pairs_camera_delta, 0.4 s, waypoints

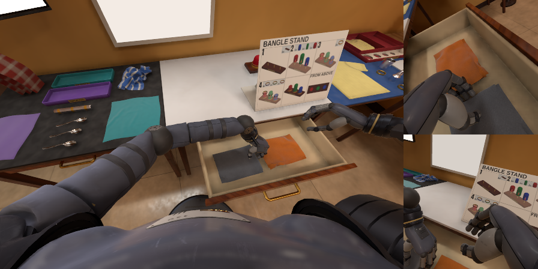R 397 -42 499, -56 32 77, -28 -94 19, 25, tips 15 27 125, 21 67 126, 4 67 126, -12 67 122, -28 69 109. L 253 105 642, -5 74 67, -97 12 -20, 29, tips 15 -25 124, 21 -69 125, 4 -69 125, -13 -69 122, -28 -71 109. Base. Head -3 58. Camera 1302, 0 -53 -85

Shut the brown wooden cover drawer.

R: position x=+0 y=+0 z=+0 thumb thumb_x=+0 thumb_y=+0 thumb_z=+0 index index_x=+0 index_y=+0 index_z=+0 middle middle_x=+0 middle_y=+0 middle_z=+0 ring ring_x=+0 ring_y=+0 ring_z=+0 little little_x=+0 little_y=+0 little_z=+0 | L: position x=+11 y=-18 z=-22 rotation rx=+0.5 ry=+3.3 rz=-2.0 thumb thumb_x=+0 thumb_y=+1 thumb_z=+0 index index_x=+0 index_y=-1 index_z=+0 middle middle_x=+0 middle_y=+0 middle_z=+0 ring ring_x=+0 ring_y=+0 ring_z=+0 little little_x=+0 little_y=+0 little_z=+0 | base forward=+0 left=+0 turn_left=+0.0
